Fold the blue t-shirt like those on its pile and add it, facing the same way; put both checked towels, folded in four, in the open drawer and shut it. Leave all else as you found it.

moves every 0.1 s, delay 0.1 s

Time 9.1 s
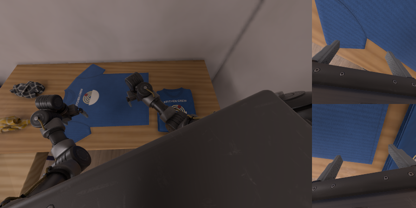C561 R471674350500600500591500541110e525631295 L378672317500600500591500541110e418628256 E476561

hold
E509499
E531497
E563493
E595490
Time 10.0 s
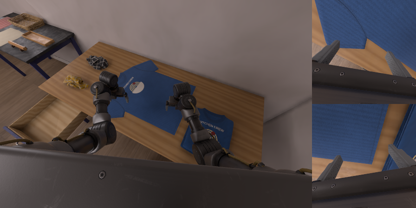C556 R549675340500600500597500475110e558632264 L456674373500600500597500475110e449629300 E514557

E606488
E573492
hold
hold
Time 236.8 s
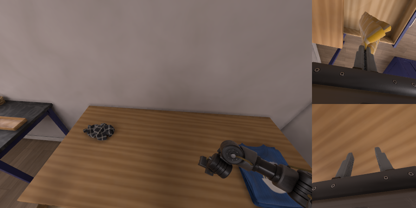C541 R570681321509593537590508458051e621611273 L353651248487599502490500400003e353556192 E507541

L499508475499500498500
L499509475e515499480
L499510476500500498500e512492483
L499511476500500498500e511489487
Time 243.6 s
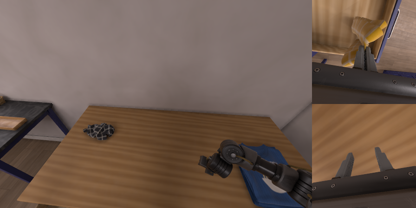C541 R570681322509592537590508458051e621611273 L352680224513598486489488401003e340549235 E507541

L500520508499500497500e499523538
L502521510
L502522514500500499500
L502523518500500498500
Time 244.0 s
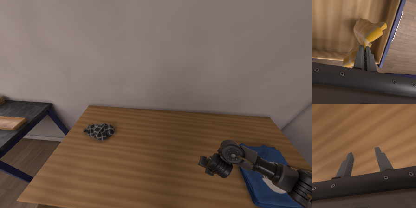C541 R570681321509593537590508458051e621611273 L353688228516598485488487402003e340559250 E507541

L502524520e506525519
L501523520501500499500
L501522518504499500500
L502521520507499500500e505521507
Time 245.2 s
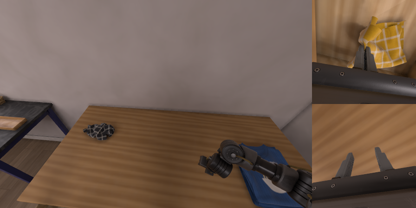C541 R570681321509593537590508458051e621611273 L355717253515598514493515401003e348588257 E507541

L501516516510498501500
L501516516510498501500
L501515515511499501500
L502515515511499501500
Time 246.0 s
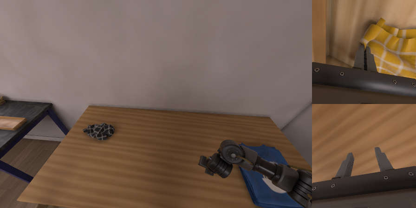C541 R570681321509593537590508458051e621611273 L356730267511590542495543410003e357608250 E507541

L502511512503500501500
L501509512503500501500
L501506507
L500502502501499501500
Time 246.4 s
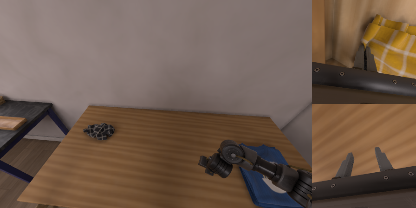C541 R570681321509593537590508458051e621611273 L357734271510588546495546412003e361613249 E507541

hold
hold
hold
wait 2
L501499500
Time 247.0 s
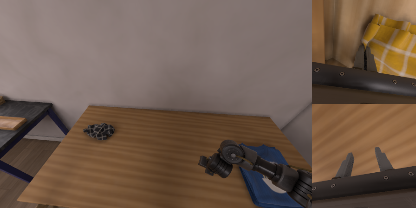C541 R570681321509593537590508458051e621611273 L357735271509588546495547412003e361613249 E507541

hold
hold
hold
L500500500500500500519
hold
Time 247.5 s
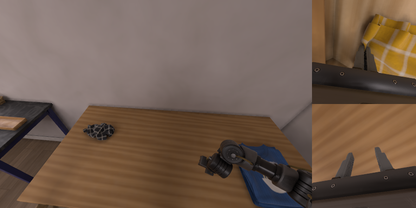C541 R570681321509593537590508458051e621611273 L357734271509588546495547412007e361613249 E507541

hold
hold
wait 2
L500495497500500500503
L500489494500500500505
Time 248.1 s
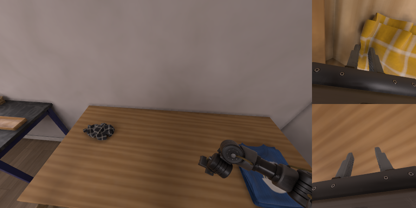C541 R570681321509593537590508458051e621611273 L357734271509588546495547412022e360612249 E507541

L499485493
L498483492500500500503
L498481492
L497480491499501500517e488482505
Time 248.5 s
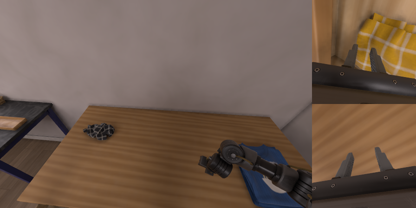C541 R570681321509593537590508458051e621611273 L356727268509588546495546412030e355605250 E507541

L495478489494501500500
L493475487488501500520
L490472485485501501500
L487469484485501501519
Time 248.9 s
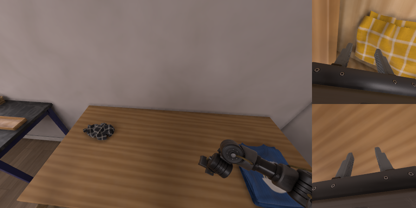C541 R570680321509593537590508458051e621611273 L353715262508594532493533406064e348589254 E507541

L487467485485501501500
L487466487485501500512
L488467491487501500500
L488467494489501500510
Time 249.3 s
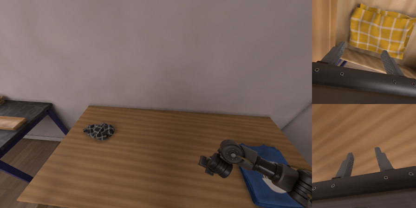C541 R570680321509593537590508458051e621611273 L347700256508599512492512401089e342569254 E507541

L488466495490501501500
L489468497491501501500
L493480498
hold
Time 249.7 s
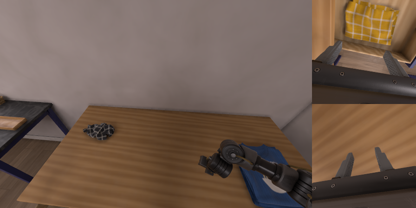C541 R570680321509593537590508458051e621611273 L343688255506600500491501400099e340555250 E507541

L500500500
hold
hold
hold
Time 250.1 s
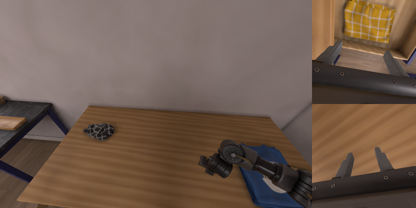C541 R570680321509593537590508458051e621611273 L343688254507600500491500400099e340555250 E507541

L500500501
L502502506
L505505515502500500500
L509508526504499500500
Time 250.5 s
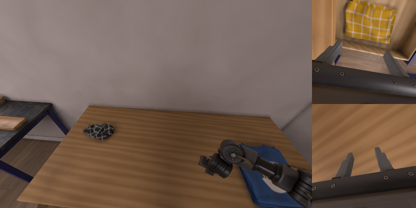C541 R570680321509593537590508458051e621611274 L344689259507600502491503400099e340556251 E507541

L513511537506499500500
L518513546508499501500
L524513556510498501500
L530512565512496500500
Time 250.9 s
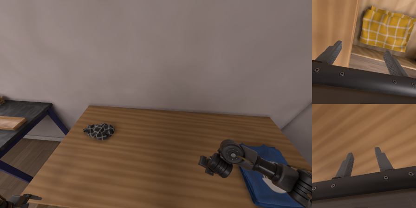C541 R570680321509593537590508458051e621611274 L352694278506599513493513401099e341564256 E507541

L535510572513495499500
L541508578515493498500e509530515
L545503582516491497500e511534514
L549497583516489495500e514535516
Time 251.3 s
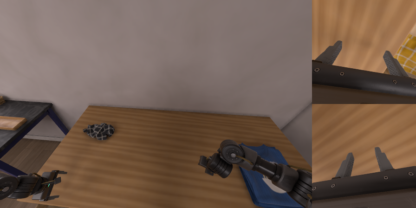C541 R570681321509593537590508458051e621611273 L369698311506594534504534406099e345577263 E507541

L552489586517487494500e517536517
L551482583518484493500e519537516
L549476579517481491500e521538513
L544470574516478489500e524539512
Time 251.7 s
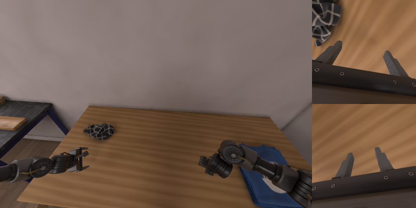C541 R570681321509593537590508458051e621611273 L391691348505581558530555422099e354593270 E507541

L537466568515476487500e527539511
L528464559513474485500e529537508
L520464551511472484500e531537506
L511467540509471483500e532535504
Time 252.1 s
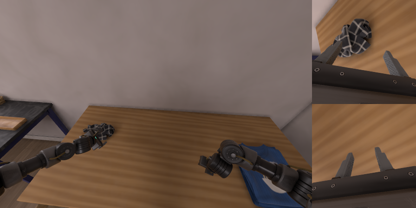C541 R570681321509593537590508458051e621611273 L405674377493567574572555457099e367610275 E507541

L502471531507470482500e533533502
L494476521505469482500e534531500
L488484512503470482500e534529499
L485492505500472483500e536527499
